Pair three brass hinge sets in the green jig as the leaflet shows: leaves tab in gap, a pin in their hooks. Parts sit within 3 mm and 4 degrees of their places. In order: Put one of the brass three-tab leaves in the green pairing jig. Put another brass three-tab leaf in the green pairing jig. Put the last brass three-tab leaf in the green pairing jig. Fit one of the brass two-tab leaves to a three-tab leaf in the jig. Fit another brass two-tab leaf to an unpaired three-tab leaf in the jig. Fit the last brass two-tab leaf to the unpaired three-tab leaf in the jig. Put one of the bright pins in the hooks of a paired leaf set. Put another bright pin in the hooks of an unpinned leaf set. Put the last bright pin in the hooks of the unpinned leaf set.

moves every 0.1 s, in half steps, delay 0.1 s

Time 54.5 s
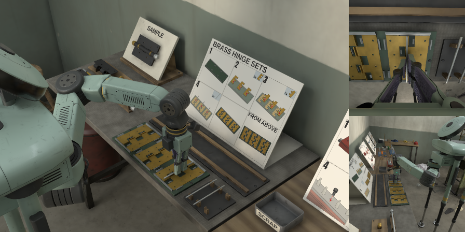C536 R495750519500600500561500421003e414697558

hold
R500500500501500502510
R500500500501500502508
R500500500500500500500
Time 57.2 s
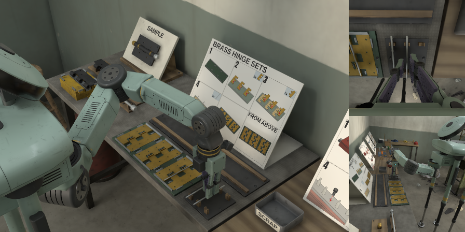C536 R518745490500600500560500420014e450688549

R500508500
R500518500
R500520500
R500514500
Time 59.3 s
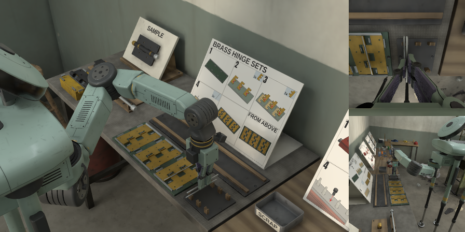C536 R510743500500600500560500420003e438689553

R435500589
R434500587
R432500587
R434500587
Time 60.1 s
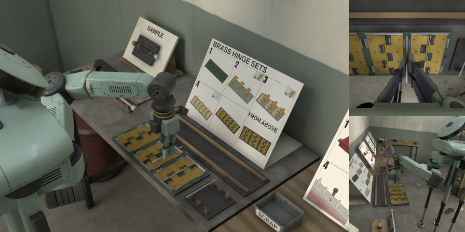C536 R483743535500600500560499420003e396695554

R460504554e450504486
R474514533
R490522516
R497524503
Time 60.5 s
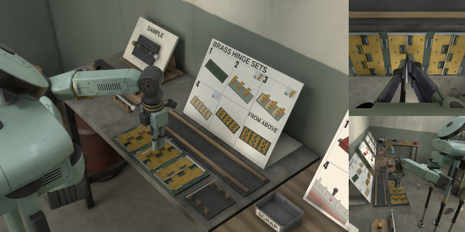C536 R477745543500600500560500420003e388697552

R500520500
R500512500500498500500
R502506499
hold
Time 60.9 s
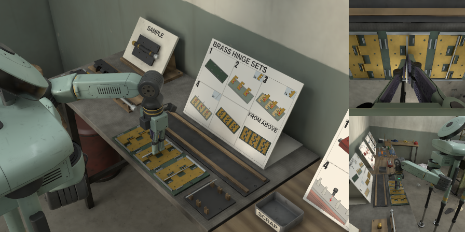C536 R477748543500600500561500421003e388698553

R500500500
hold
R500502500
R500504500
R500508500
R500510500
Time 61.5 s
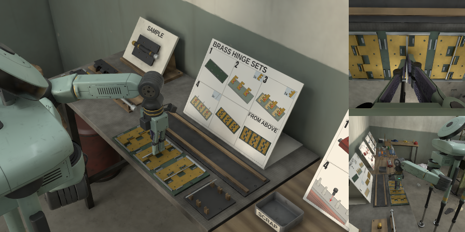C536 R477749543500600500561500420003e388699553

R500508500
R500504500
hold
hold
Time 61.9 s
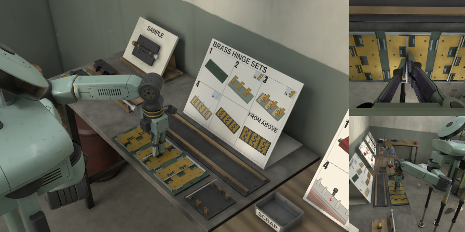C536 R477750543500600500561500421003e388699553

R500500500500500500510
R500500500500500500508
hold
hold
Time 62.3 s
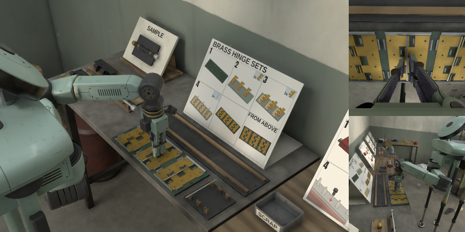C536 R477750543500600500561500421014e388699553

hold
hold
R500482500
R503466497
R516462478
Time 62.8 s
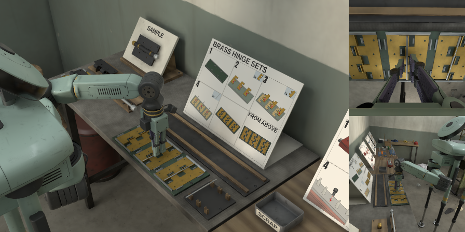C536 R477747543500600500561500421014e388698553

R532470455
R551484433
R563494418
R567500411
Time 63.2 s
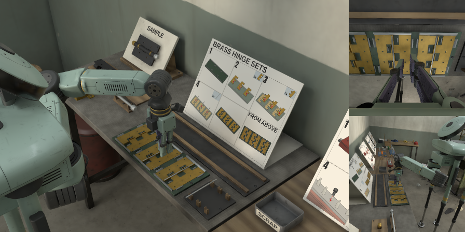C536 R487743530500600500561500420014e401692555

R567500411
R569500408
R567500411e603484496
R564500414
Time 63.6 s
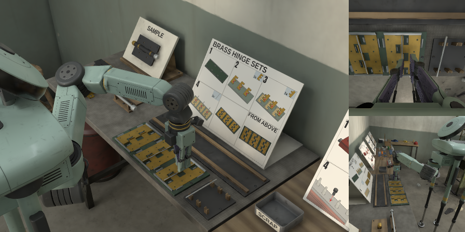C536 R501743512499600501561501421014e422686555

R559500420
R549500433
R536502454
R520506477
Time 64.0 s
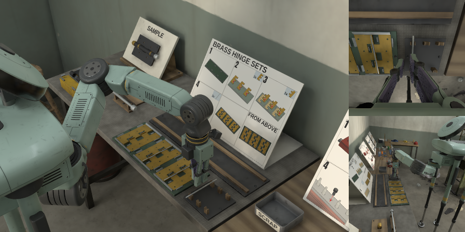C536 R511743498499600500561501420014e439683551

R508512491
R500512500
R498510501
hold
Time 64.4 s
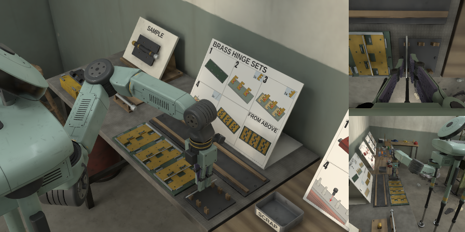C536 R512745497500600500561500421014e440684551

hold
hold
R500510500
R500518500
R500520500
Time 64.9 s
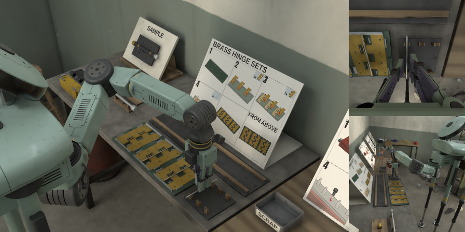C536 R512746497500600500561500421014e440685551

R500514500
hold
R500502500
hold
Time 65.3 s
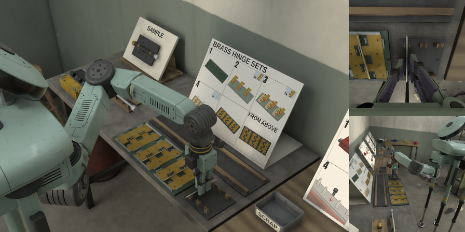C536 R512749497500600500561500421014e440686552

hold
R500500500500500500486
hold
hold
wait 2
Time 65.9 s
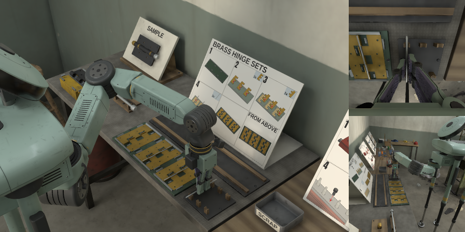C536 R512749497500600500561500421004e440686552

hold
hold
hold
R500490500
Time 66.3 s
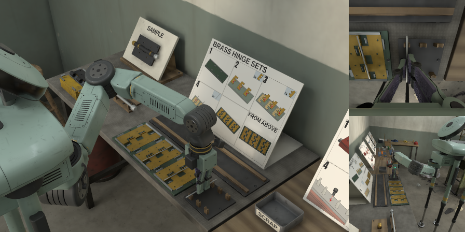C536 R512749497500600500561500420003e440686552

R500474500
R493466511
R478472532
R460484554
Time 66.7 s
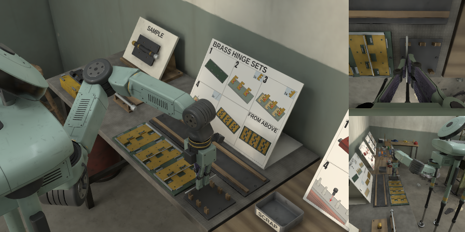C536 R510743500500600500561500420003e436684552

R445494573
R437498584e399528520
R434500587
R435500584
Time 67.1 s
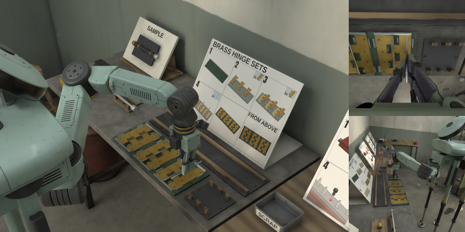C536 R498742515501600500561499421003e417688555

R434500587
R436500586
R436500586
R437500584
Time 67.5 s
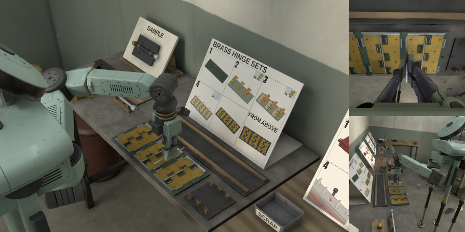C536 R485742533500600500561499420003e397693554

R434500587
R437502584
R435502589e431494471
R439500583e438484468
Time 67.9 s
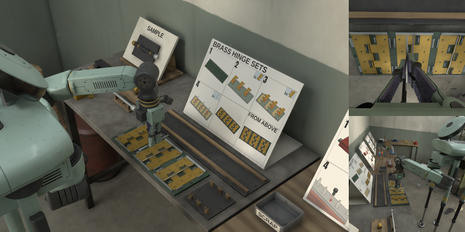C536 R471743551500600499561499420003e382696549

R440498579
R447502568500502500500
R458506556
R477512534
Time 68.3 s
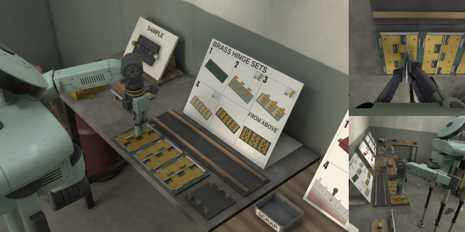C536 R460743565501600499560499420003e373697545

R490522516
R499524502
R499520498
R499512498
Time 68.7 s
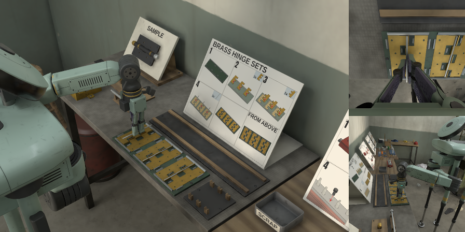C536 R459747567500600500560500420003e372699545

hold
hold
hold
R502504499500498500500
R502508499
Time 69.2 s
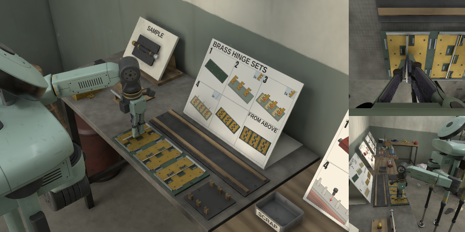C536 R459748567500600500560500420003e372699545

R500510500
R500510500
hold
hold
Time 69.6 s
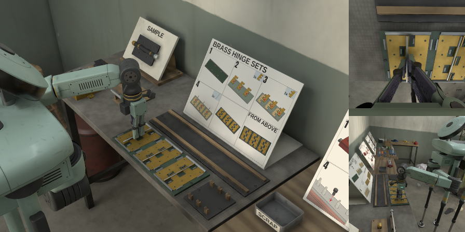C536 R459750567500600500561500421003e372700545

hold
R500500500500500500510
R500500500500500500508
hold
hold
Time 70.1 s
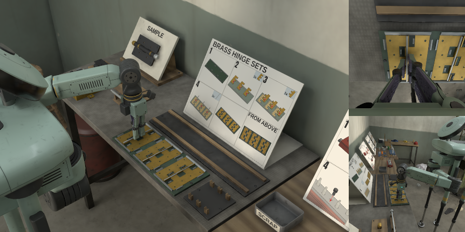C536 R459750567500600500561500421012e372700545

hold
hold
R500480500500500500540
R499458498500500500540
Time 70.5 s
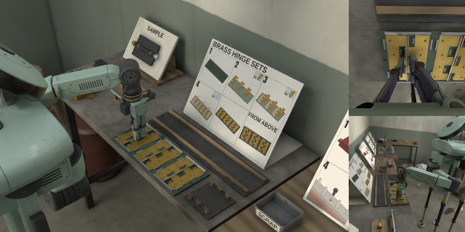C536 R459749567500600500561499421014e372700545

R495434491500500500540
R488418481500500500540
R482414468500500500540
R478420461501500502540
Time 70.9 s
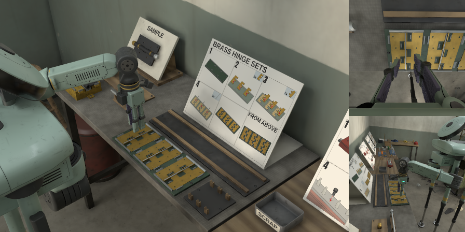C536 R457733563501600500561500421043e371692542

R480440460501500502540
R483458465500500500540
R487478479498500501540
R496494493498500501540
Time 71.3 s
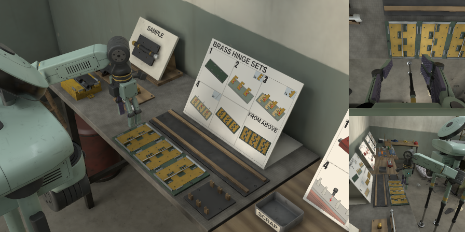C536 R454724556500600501561500420079e368687538

R500500500498500501540
R500500500500500500532
R500500500
hold
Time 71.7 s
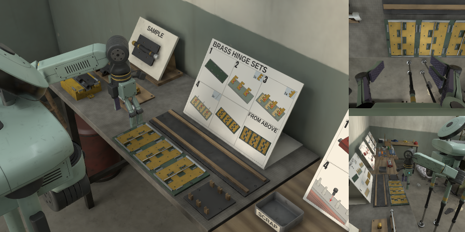C536 R453724556500600500561500420114e368687538

hold
hold
hold
hold
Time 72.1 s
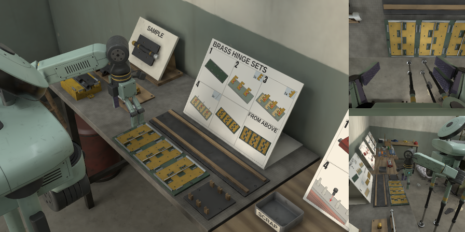C536 R454724556500600500561500420119e368687538

hold
hold
hold
hold
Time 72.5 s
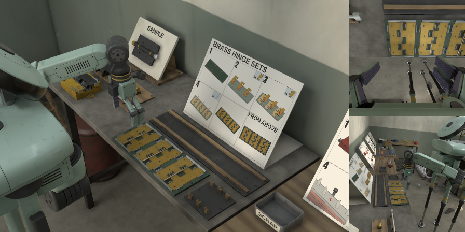C536 R454724556500600500561500420119e368687538

hold
hold
hold
hold
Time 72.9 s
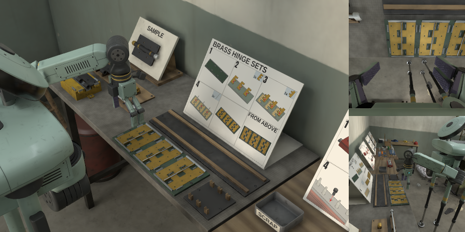C536 R454724556500600500561500420119e368687538

done
